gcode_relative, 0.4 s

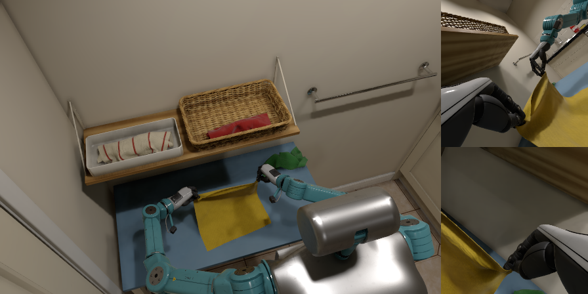R 552 17 157, 36 28 -89, 90 14 41, 0, tips 9 52 121, 20 40 122, 3 57 129. L 541 299 158, 30 -54 -78, -38 69 -62, 0, tips 14 -46 123, 22 -50 126, 3 -46 125. Base. Camera -164 346 1386, 60 -14 -79, -27 -96 -3

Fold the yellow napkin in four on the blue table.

T1 G91 G1 X-1.9 Y0.8 Z1.9 A0.0 B1.0 C0.0 S0.0
T2 G91 G1 X-3.7 Y0.0 Z1.1 A-0.3 B1.8 C0.3 S0.0
